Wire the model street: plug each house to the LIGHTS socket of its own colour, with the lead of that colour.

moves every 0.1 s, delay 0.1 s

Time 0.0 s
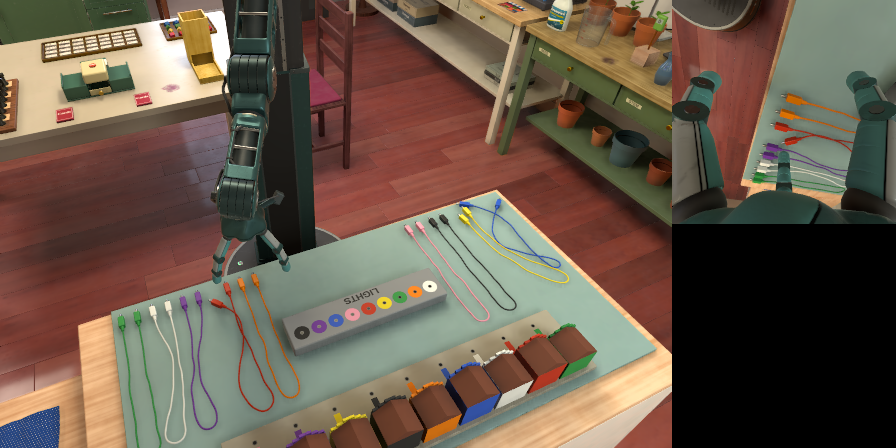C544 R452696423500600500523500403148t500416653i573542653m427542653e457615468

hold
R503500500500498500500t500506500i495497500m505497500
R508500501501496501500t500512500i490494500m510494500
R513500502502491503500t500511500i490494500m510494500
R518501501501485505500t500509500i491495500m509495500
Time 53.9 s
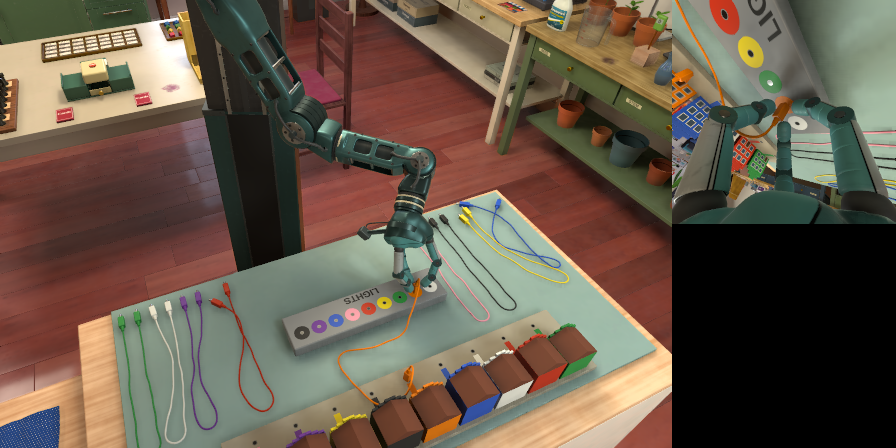C544 R541699410517590460562522576024t500479652i517510652m482510652e481640469

R500498500
hold
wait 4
R499501500
hold
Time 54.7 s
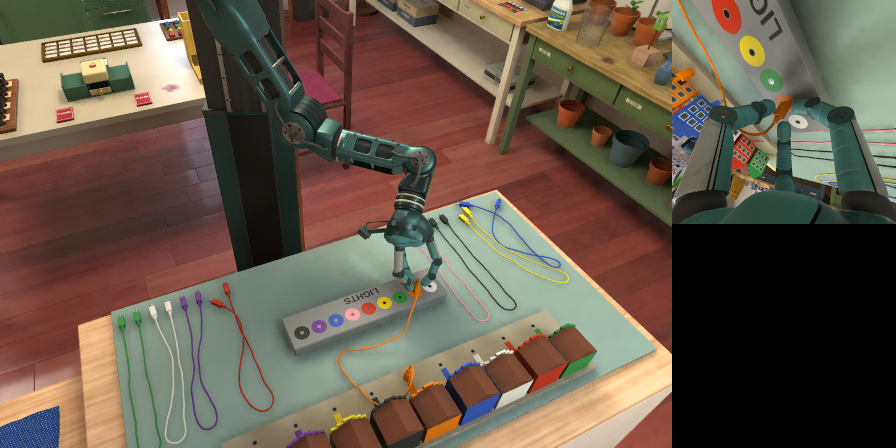C544 R541699410517590460562522576024t500479652i517510652m482510652e481640469

R499501500
hold
hold
R500491501
R499481503501499501500
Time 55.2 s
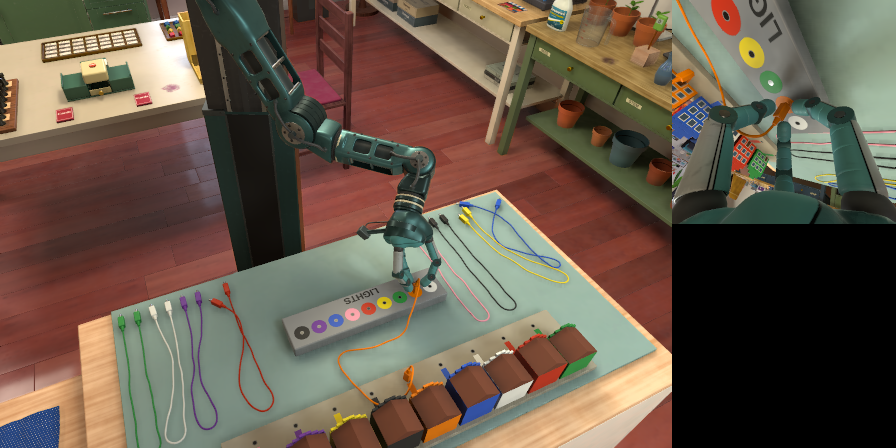C544 R540699410517590460562522576024t500479652i517510652m482510652e480640469

R498468504505498502500
R497459506509498504500
R495452507512498505500
R489452507514498506500
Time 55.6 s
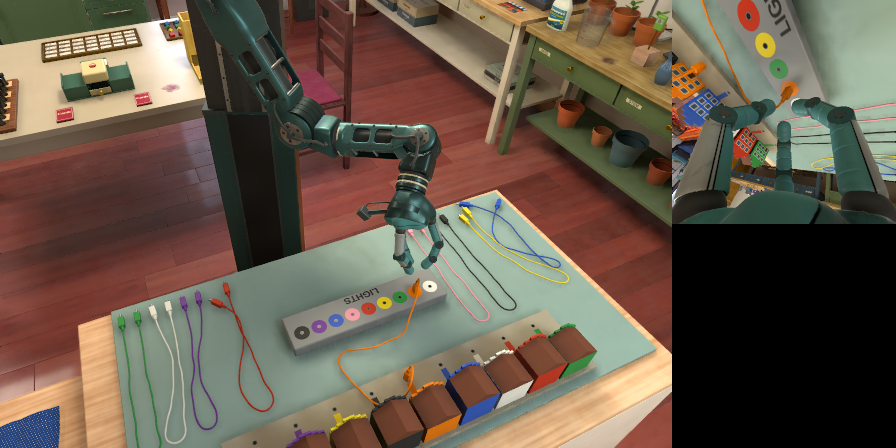C544 R539684412514594468559518579024t500479652i517510652m482510652e480640468

R476461506514497506500
R463474504514497507500
R453492501514498507500
R449505497514498507500
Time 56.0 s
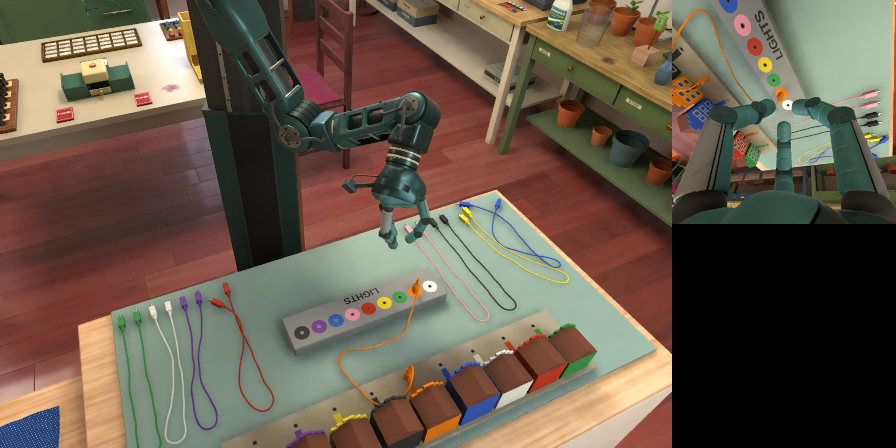C544 R528670415506599488555507583024t500479652i517510652m482510652e480639464

R448513494514499507500
R449516492513499507500
R449518491514499508500
R450517490514500508500
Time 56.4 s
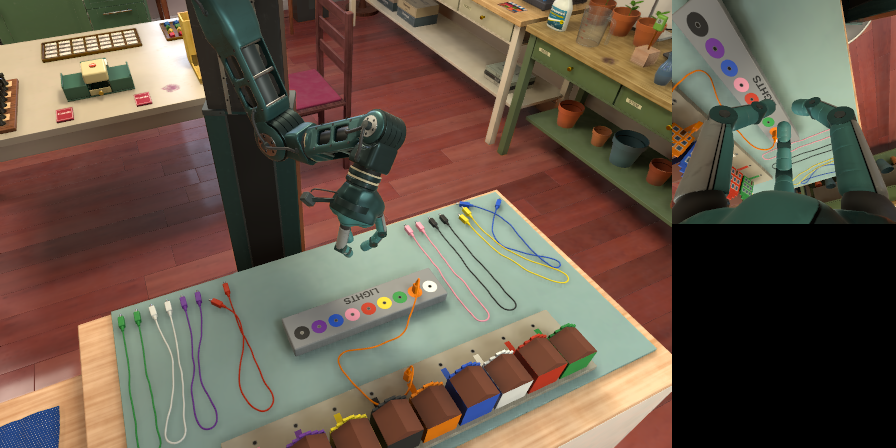C544 R506676413496600508553495585024t500479652i517510652m482510652e470643461

R450517490514501508500
R450518490514501508500
R451518490515501508500
R451517490515501508500
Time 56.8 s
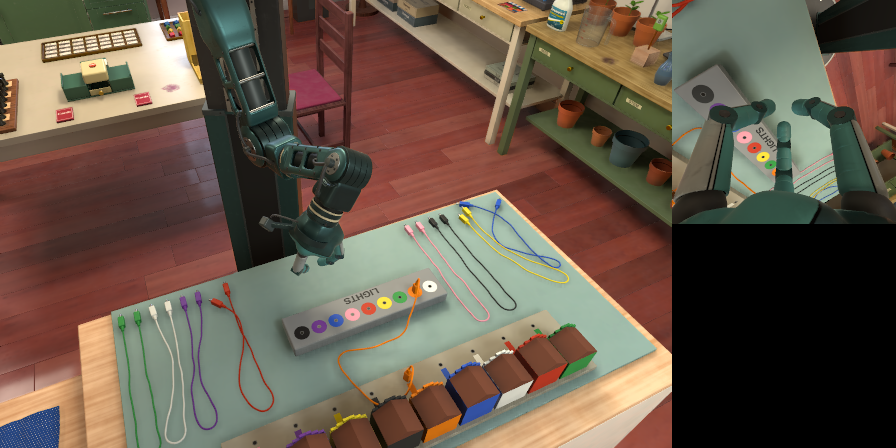C544 R484683409485595529555483582024t500479652i517510652m482510652e463644457

R450517490514501508500
R450518490514501508500
R451519491515502507500
R452519491515502507500
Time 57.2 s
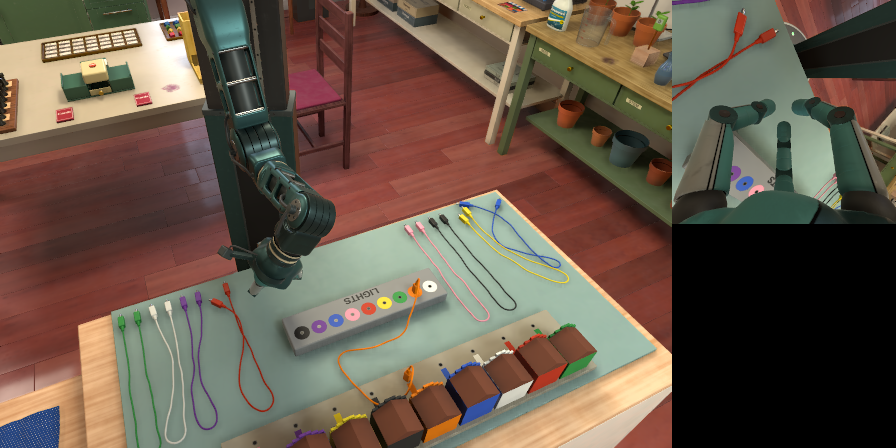C544 R463690405476584549559472576024t500479652i517510652m482510652e458642450

R456519493513501507500
R462519496511501506500
R475518502507501504500
R487516505504501503500
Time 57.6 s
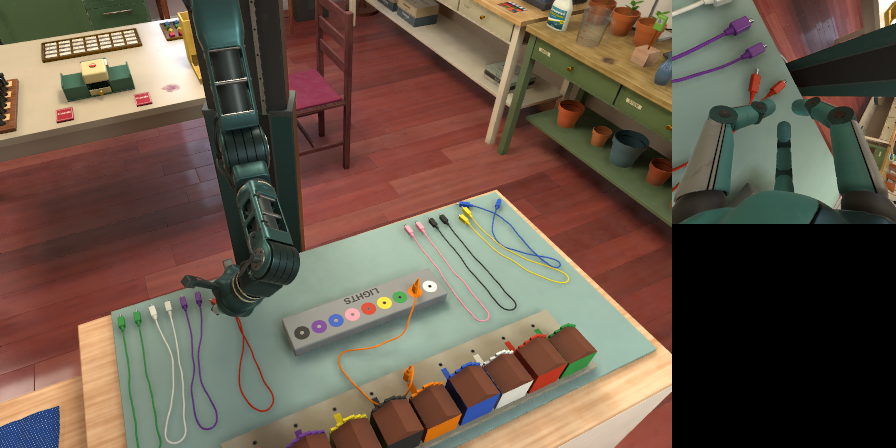C544 R445698403471570565564464568024t500479652i517510652m482510652e454638440

R495512506
R498507504
hold
R500501500
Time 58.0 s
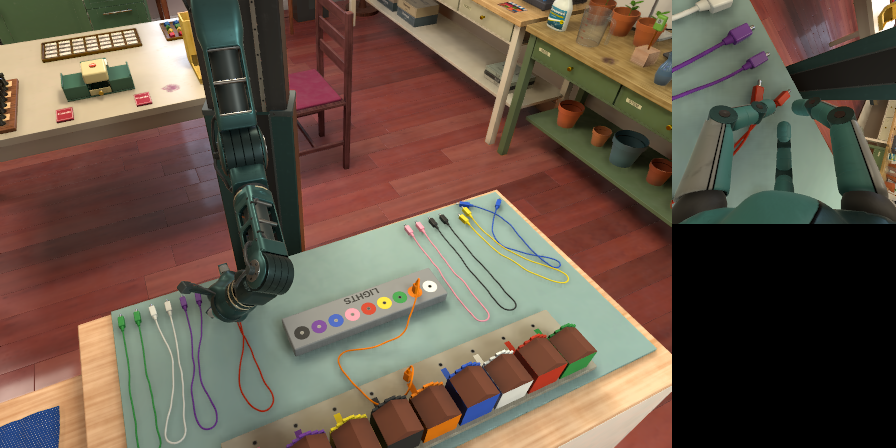C544 R443702405470568567565463567024t500479652i517510652m482510652e454638439

hold
hold
R495500511501500500500
R491501521
R491507520501501501500
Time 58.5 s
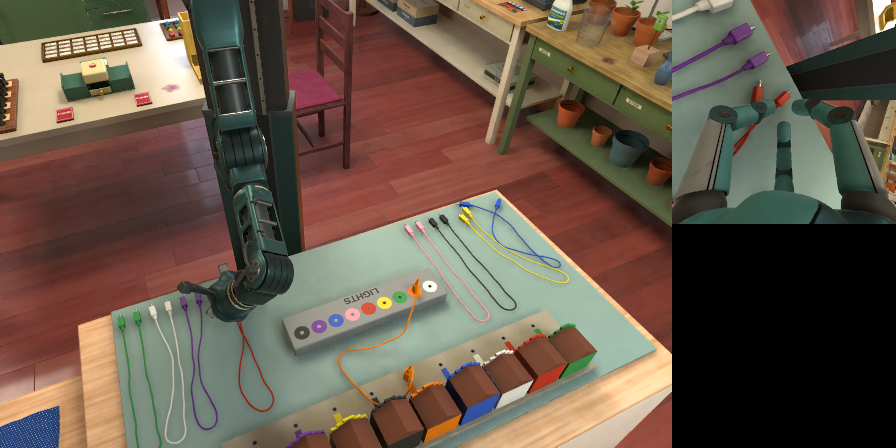C544 R442702406470568567565463567024t500479652i517510652m482510652e453639441

R496511511
R502510506501500500500
R508507504
R511504504
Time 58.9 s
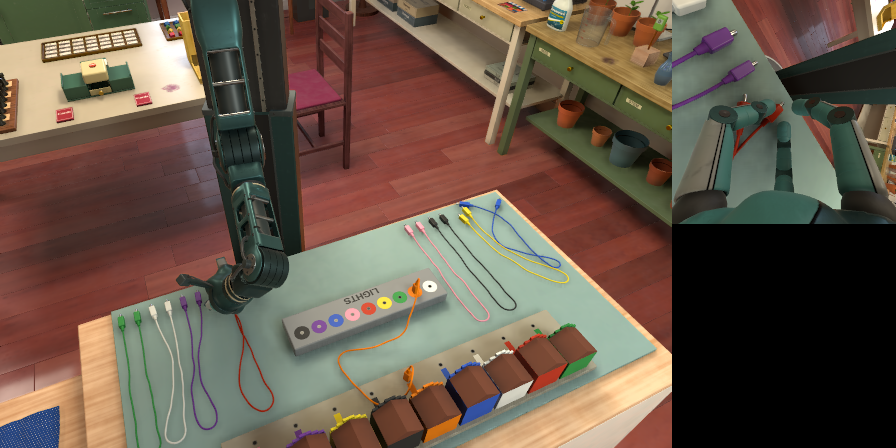C544 R440706413470567568566463566024t500479652i517510652m482510652e452642445

R511502505
R511500505
R510500504
hold
